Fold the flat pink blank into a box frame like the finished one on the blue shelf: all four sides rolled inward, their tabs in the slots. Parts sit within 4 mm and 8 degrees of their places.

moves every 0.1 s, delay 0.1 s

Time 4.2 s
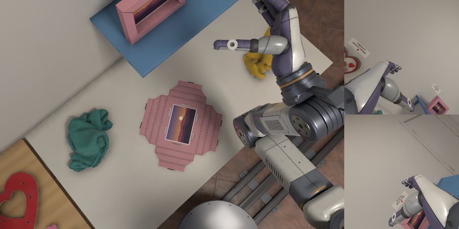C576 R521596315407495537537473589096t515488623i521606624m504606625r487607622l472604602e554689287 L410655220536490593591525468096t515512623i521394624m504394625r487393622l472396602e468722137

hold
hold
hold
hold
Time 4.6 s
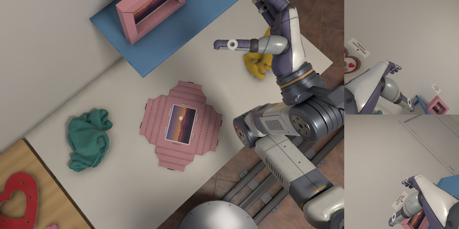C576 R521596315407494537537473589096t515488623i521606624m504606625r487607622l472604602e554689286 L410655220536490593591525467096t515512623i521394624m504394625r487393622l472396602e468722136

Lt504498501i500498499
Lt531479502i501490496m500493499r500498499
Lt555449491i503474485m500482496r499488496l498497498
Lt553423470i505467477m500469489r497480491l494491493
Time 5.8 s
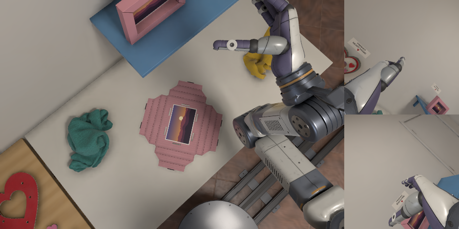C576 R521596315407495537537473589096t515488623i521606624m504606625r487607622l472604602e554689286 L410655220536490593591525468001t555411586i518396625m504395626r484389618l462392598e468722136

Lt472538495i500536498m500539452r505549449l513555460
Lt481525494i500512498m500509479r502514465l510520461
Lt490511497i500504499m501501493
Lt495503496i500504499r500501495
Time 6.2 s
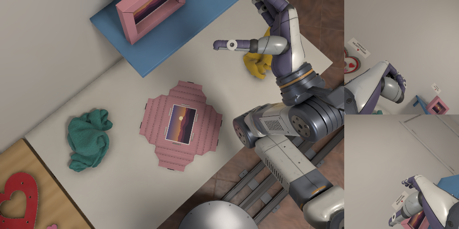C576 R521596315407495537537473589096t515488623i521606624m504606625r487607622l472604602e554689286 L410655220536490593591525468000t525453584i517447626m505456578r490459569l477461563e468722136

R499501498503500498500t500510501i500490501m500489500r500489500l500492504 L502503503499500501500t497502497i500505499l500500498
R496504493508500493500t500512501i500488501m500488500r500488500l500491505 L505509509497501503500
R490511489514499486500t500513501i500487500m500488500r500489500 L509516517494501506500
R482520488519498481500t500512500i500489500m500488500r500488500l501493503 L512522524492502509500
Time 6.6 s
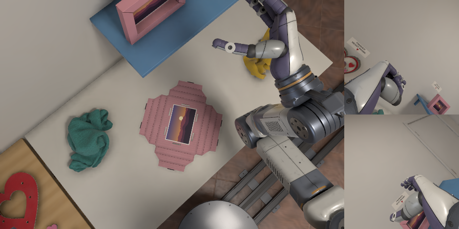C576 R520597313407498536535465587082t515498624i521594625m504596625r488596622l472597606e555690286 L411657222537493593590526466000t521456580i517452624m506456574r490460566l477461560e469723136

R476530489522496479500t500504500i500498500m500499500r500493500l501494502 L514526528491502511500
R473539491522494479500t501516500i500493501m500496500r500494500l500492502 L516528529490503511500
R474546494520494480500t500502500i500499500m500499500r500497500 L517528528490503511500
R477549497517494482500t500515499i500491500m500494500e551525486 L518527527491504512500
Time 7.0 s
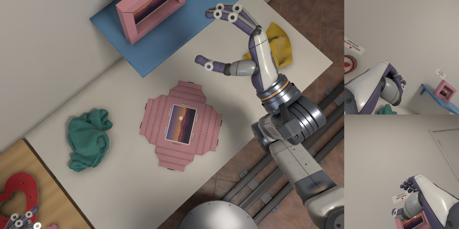C576 R510610309407515533515434573060t516512625i521586626m504589625r488586622l473588609e570699285 L417668233540510591585534459000t521456580i517452624m506456574r490460566l477461560e469723137

R480551499514493484500t499497500i500499500m500497500 L519527526491504512500
R484552501512493486500m500497500 L519527526491505512500
R487553502511493488500t500493500 L520527526492505512500
R489554503510493489500 L521528525492505512500
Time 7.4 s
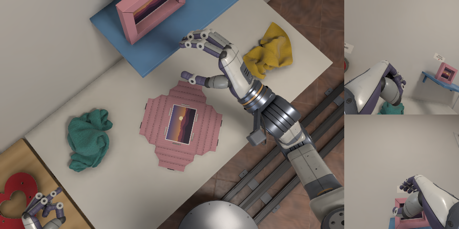C576 R503631309409529529494420559058t515511625i521584626m504585625r488585622l472586609e589708278 L425680243542527587576542450000t521456580i517452624m506456574r490460566l477461560e469723138

R492555503509493489500 L522528524492505513500
R495555504508494490500 L523527524492506513500e501501507
R497555505507494490500 L523528524493507513500e500501508
R499555506507494491500 L524528523493507514500e500500508
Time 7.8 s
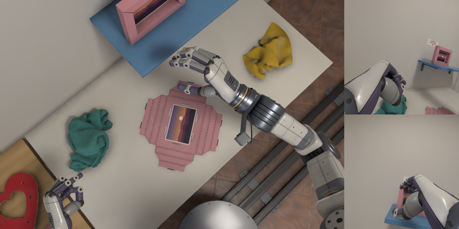C576 R500653310411539525477415548059t515510624i521584626m504584625r488585622l472586609e607710272 L434691253542543580563549440000t521456580i517452624m506456574r490460566l477461560e469723140

R502555507506493491500 L524528522493507514500
R505555507506493492500 L525528521493508514500
R508555508506494492500 L526529521493509515500
R510555509505494492500 L526529520494509515500
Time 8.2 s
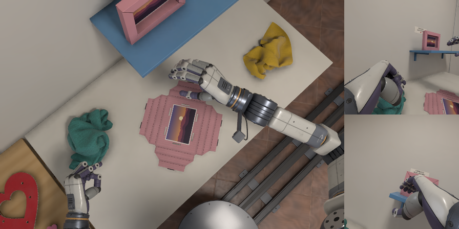C576 R501675313414547521463415538059t515510624i521584626m504584625r488585622l472586609e623704270 L444703261540558571546553429000t521456580i517452624m506456574r490460566l477461560e469723143

R512553509505494493500 L526528520494509515500
R514552510505494493500 L526529519495509515500
R517553510505494493500 L528529519495510516500
R520551511504494493500 L527529518495511517500
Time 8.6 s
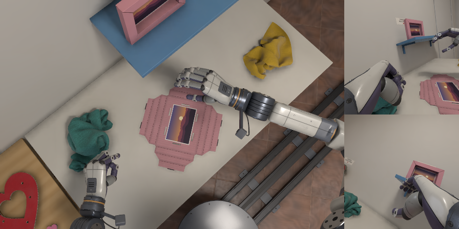C576 R506697316418554518452417528059t515510624i521584626m504584625r488585622l472586609e633694272 L454716268535571561525555421000t521456580i517452624m506456574r490460566l477461560e468723147

R524550512504494494500 L528529517495512517500
R526548513504495494500 L528530516496512517500
R528546513504495494500 L528531515496513517500e501499515
R530544514504494494500 L528531515496514518500
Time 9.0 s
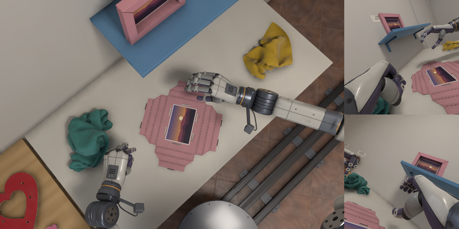C576 R516717321421559516443420520059t515510624i521584626m504584625r488585622l472586609e637685276 L465728275526582551499553415000t521456580i517452624m506456574r490460566l477461560e467722152

R529539515504495494500 L526528514497513517500
R523529514503496496500 L520523511498510513500
R514519511502497497500 L512515507499506509500
R506508506 L505507502500503504500
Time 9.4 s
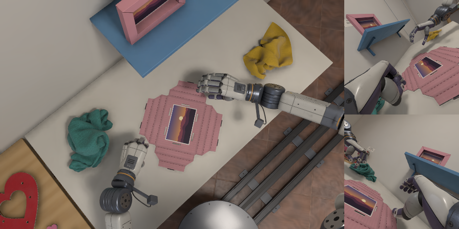C576 R526731326424564514438423512059t515510624i521584626m504584625r488585622l472586609e637682278 L474738279516588545475547416000t521456580i517452624m506456574r490460566l477461560e467721158

hold
hold
L500499500
R500502500 L500502501
R500518500 L501519501
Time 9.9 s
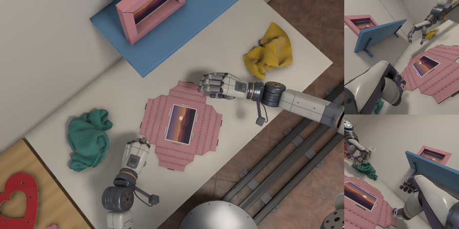C576 R527732327425564513437423511059t515510624i521584626m504584625r488585622l472586609e637682279 L474739279514588545473547416000t521456580i517452624m506456574r490460566l477461560e467721158

R500537499 L502538501
R499538498 L503540501
R497526498 L503527502
R495511496 L505511503
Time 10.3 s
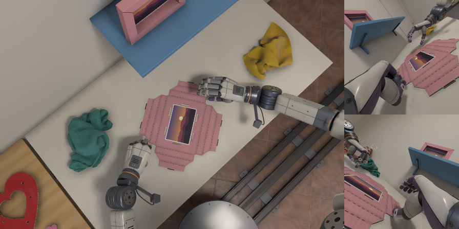C576 R527743327425564513437423511059t515510624i521584626m504584625r488585622l472586609e633689277 L475750280515588545473547416000t521456580i517452624m506456574r490460566l477461560e469722158

R494503494 L507503504
R499501490 L508501503i500502500
R506501486t500498500 L506501501
R518501476 L506501498i500501500
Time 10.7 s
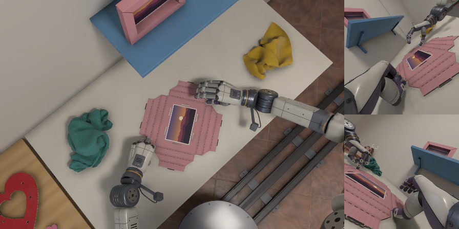C576 R525745324425564513437423511058t515511624i521584626m504584625r488585622l472586609e632691276 L477753281515588545473547416000t521456580i517453624m506456574r490460566l477461560e470722159

R527500465 L507500497i500499500
R531500458t501496500 L509501496i500498501
R531500457 L511501497i500499500e500501496
R529501457e528486477 L512501498i500498501e498500497
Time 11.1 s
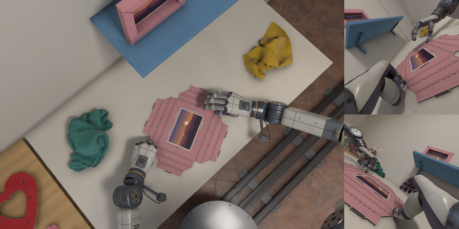C576 R534745312425565513436424511058t514511624i521584626m504584625r488585622l472586609e642687270 L480753280514588545473547416000t521456580i517453624m506456574r490460566l477461560e472723158

R527501457t502496500i500500499e526486477 L512501499e498500498
R526501455e523485479 L514501499
R524501456 L516500499i500501500
R519501465t502496500 L514500500i500502499
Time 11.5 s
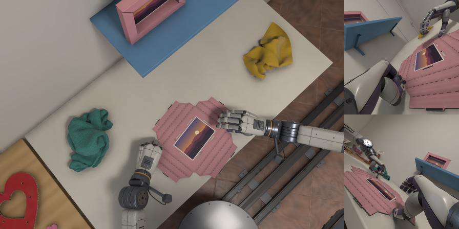C576 R545745295425565513436424511059t515510624i521584625m504584625r488585622l472586609e652680262 L485753279514588545473547416000t521456580i517450625m506456574r490460566l477461560e471723157

R513500477 L509500500
R509499491t502495500 L499498500i500502499
R507497499 L493494501i500501500
R509496500499503502500t500496500 L493486501i500502500
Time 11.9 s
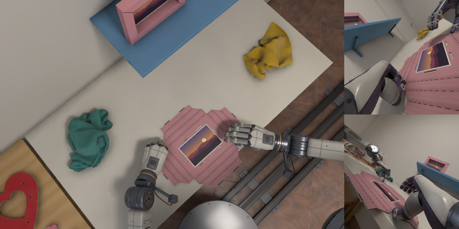C576 R551745285425564513436424511060t516509624i521584625m504584625r488585622l472586609e657676258 L488753279515588545473547416000t521456580i517452624m506456574r490460566l477461560e474724157

R511495495497507504500 L501480500i500500501
R514496489495511505500t499502500 L513479497499503499500
R516495485494513507500t499503500 L523483494497506499500
R517498483494514508500t499503500 L530490491495509498500
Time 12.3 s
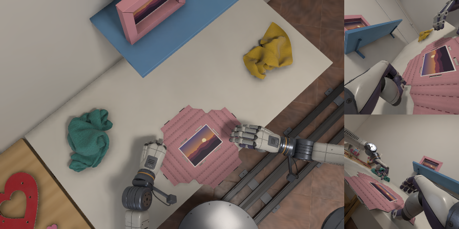C576 R555743284423562517441422519063t516506624i521584625m504584625r488585622l472586609e660675253 L489746279516588544472547416000t521456580i517453624m506456574r490460566l477461560e473724157

R515501482494515509500 L535496490495511497500
R513504481494514509500 L537499489494512497500e491496505
R511505480495514509500 L538500488494513497500e487494507
R506509479495514509500 L537500488494513497500e491495508
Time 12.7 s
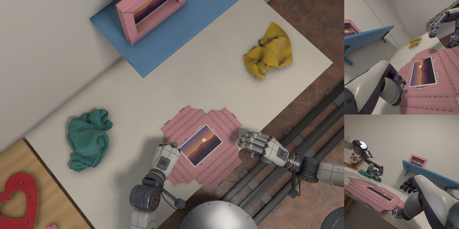C576 R561743277421555528456418536060t515509624i521584625m504584625r488585622l472586609e663679237 L502744275524590536462542418000t521456580i518453624m506456574r490460566l477461560e472723159

R500512480495514510500 L538500488494512496500
R494514480494514510500 L539500489494512496500
R490513480494513509500 L538500489494512497500
R488511483495511507500 L538500489494513497500
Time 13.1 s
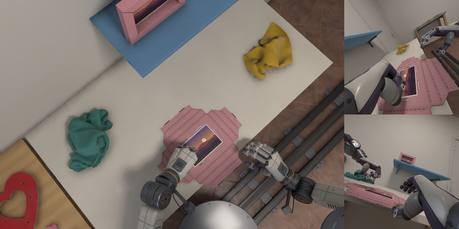C576 R562747270421546539475416548060t515509624i521584625m504584625r488585622l472586609e660688220 L517744269533592523450538422000t521456580i518453624m506456574r490460566l477461560e470722162

R488507488497508505500 L538501489494513497500
R487504493498504503500 L536504490495511497500
R485502497 L532508492496509497500
R486500502500500500500 L523513495497506498500
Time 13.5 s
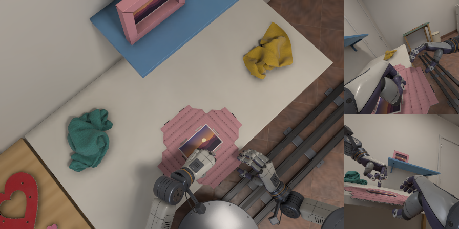C576 R557750264422542547488417555060t515509624i521584625m504584625r488585622l472586609e654696210 L533744264539592510439534429000t521456580i518453624m506456574r490460566l477461560e473722167

R490499505 L515514498
R495499504 L506511499
L502505500
hold
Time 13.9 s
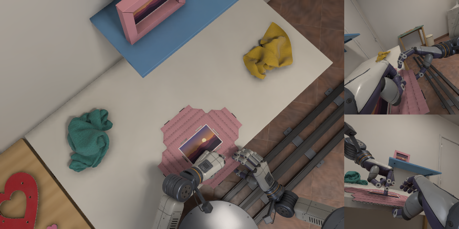C576 R553750266422542547488417555060t515509624i521584625m504584625r488585622l472586609e652699210 L539749263541591506436533431000t521456580i518453624m506456574r490460566l477461560e477723169

hold
hold
R501498499500501500500 L501505499
R502496498 L502510497500501500500
R501496498 L502517497
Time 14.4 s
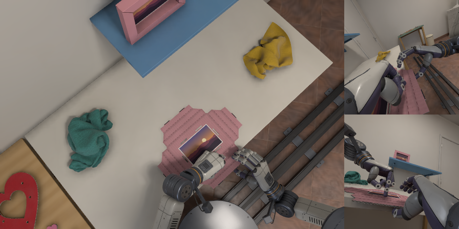C576 R553749265422542547488417555060t515509624i521584625m504584625r488585622l472586609e652698209 L540750263541591506436533431000t521456580i518453624m506456574r490460566l477461560e477723168

R500496499 L501519499
R500494501t500501500 L500518499
R500491502 L500518498
R499489503t501503500
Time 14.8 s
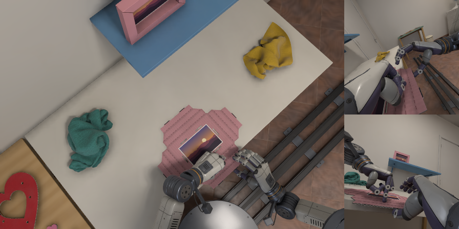C576 R553747265423542547488417555062t514507624i521584625m504584625r488585622l472586609e653697208 L540752263542590507436535432000t521456580i518455624m506456574r490460566l477461560e478723168

R499488503t502505500 L501518497
R498489504t503508501 Li499497501
R497489505t504510501
R496490507t504513501 L502519496i499496501
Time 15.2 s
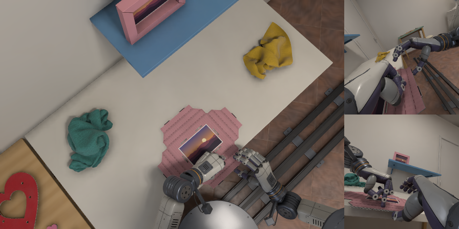C576 R553744265423543547488417555068t512501624i521584625m504584625r488585622l472586609e654696208 L540752263542590508436536432000t521456580i518455624m506456574r490460566l477461560e477723168

R495491508t505516501
R494493509t506519500 L503519496
R493495509t506521500 Li499494502
R493497509t505522500
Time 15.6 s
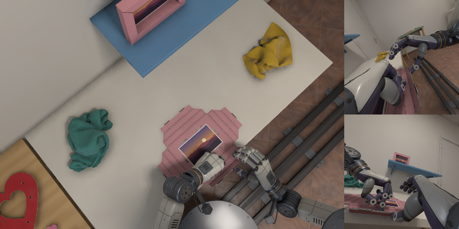C576 R552741267423543547487417555069t513500624i521584625m504584625r488585622l472586609e654695208 L540752262542590508436536432000t521456580i518455624m506456574r490460566l477461560e477723167

R493498509t505521500
Rt505521499
R496499506t505520499 Li499494502
hold
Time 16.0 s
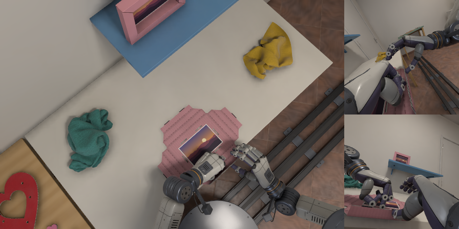C576 R550740268423543547487418555062t515507624i521584625m504584625r488585622l472586609e653696209 L540752262542590508436536432000t521456580i518454624m506456574r490460566l477461560e477723167

Rt504518499 Li499493502
hold
Rt500508499 Li499493502
Rt497490501 Li498492502
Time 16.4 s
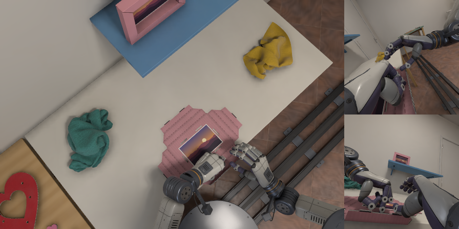C576 R549740269423543547488417555046t519523624i521584625m504584625r488585622l472586609e653697209 L540752262542590508436536432000t521456580i517453624m506456574r490460566l477461560e478723167

Rt496485501
hold
Rt498494500 Li499493502
R501501501
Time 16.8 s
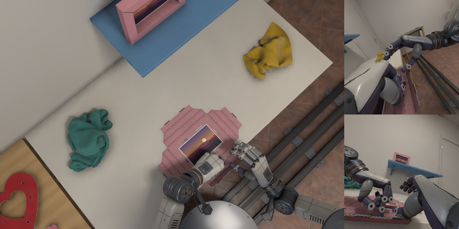C576 R549740269423542547488417555057t516512625i521584625m504584625r488585622l472586609e653697209 L540752262542590508436536432000t521456580i517453624m506456574r490460566l477461560e478723167

R505502498
R509503494t500499500 L502517498
R512507490e505493500 L502517499
R512510488e504494500 L501517500i498492502
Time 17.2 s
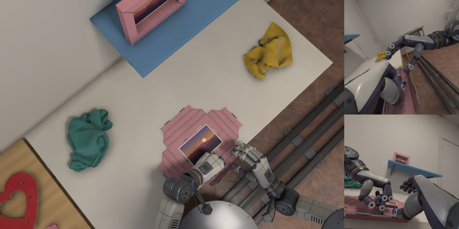C576 R551740268423542547488417555059t515510624i521584625m504584625r488585622l472586609e654696208 L540752262542590508436536432000t521456580i517453624m506456574r490460566l477461560e477723167

R510513486502500496500e503495497 L501514500
R508515483505500492500t499497500e501496492 L501510499
R506516481507500489500t499495500e500497488 L500501500497500501500i498491502
R503516478509499488500t500498500e498498485 L500493501495500499500i498490502
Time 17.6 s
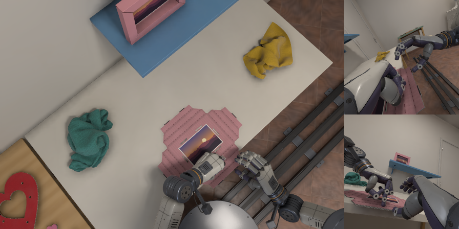C576 R555745262425545549484416552058t515511625i521584625m504584625r488585622l472586609e655694207 L540752262542591507436535432000t521456580i517453624m506456574r490460566l477461560e477723168

R499517472508499487500e496499481 L497490505494500496500i498490502
R496519467507499486500 L493491509493500494500i499497501
R495522475506500486500 L490499511490500491500i500502499
R496522488506500488500 L490505511488500489500i501504499
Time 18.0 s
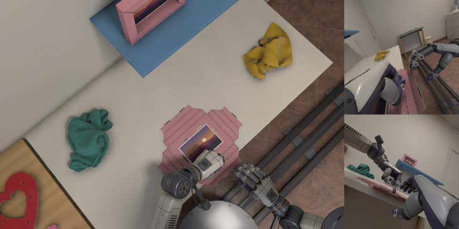C576 R555752251433552553469415543060t515509625i521584625m504584625r488585622l472586609e653694200 L539749263545589500437532430000t521456580i516448626m506456574r490460566l477461560e477722171

R494518500503500492500 L493514508490500491500
R491513504500501495500 L496519505
R492506504 L500518500
R494500504 L499518498
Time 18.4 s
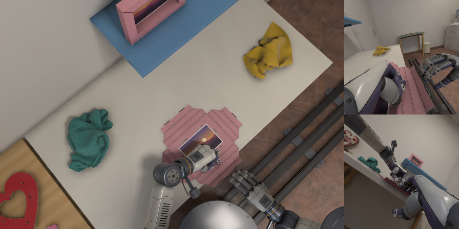C576 R553759249440557556459418539060t515509625i521584625m504584625r488585622l472586609e650697196 L537752267556582490440531426000t521456580i518453624m506456574r490460566l477461560e478721176

R495494507 L500519497
R493491510
R492492511
R492495511 L501518496i499498501
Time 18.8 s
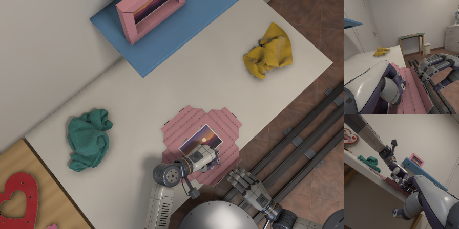C576 R550757251441557557458418539060t515509625i521584625m504583625r488584622l472586609e649697195 L537752267557582491441533426000t521456580i518453624m506456574r490460566l477461560e478721176

R492498511m500502500r500502500
R491500512m500503501 Li498497501
R491503513i500501501m500504501
R491506512i500502501
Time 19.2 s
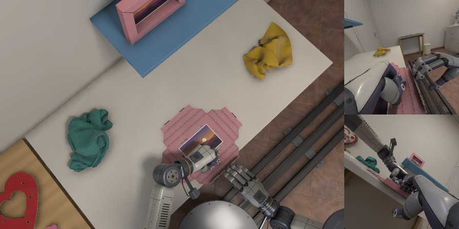C576 R548756253441557557459418539059t515509625i521583625m504582625r488584622l472586609e648699196 L537752267556582491441533426000t521456580i518453624m506456574r490460566l477461560e478721176

R492509511m499505501
R494511509m499506502
R496512507m499507502r500499500
R498513505m500505502
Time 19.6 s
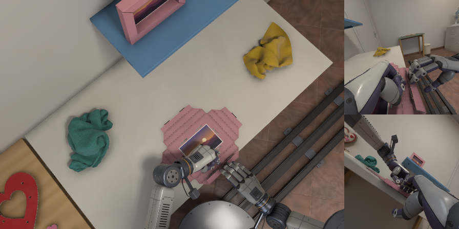C576 R546757256441556557459417539060t515509625i521585626m504583624r488586622l472586609e646702197 L537752266556582491441533426000t521456580i517453624m506456574r490460566l477461560e478721176

Ri500499500 Li499497501
Ri500497500m500499501
Rm500497500
Ri500495500m500496500
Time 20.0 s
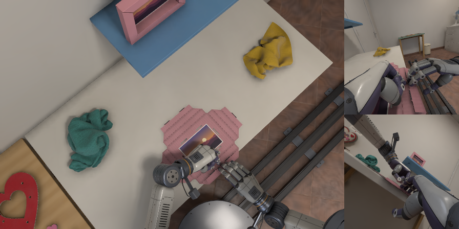C576 R545760257440556557459417539065t515509625i521587626m504589626r488585622l472586609e645703198 L537752266556582491441533426000t521456580i517453624m506456574r490460566l477461560e478721176

hold
R500502502i500495500m500495500 Li498496501
R502498501i500494499m501495499 L500517497
R505494498m501494499 L500516498
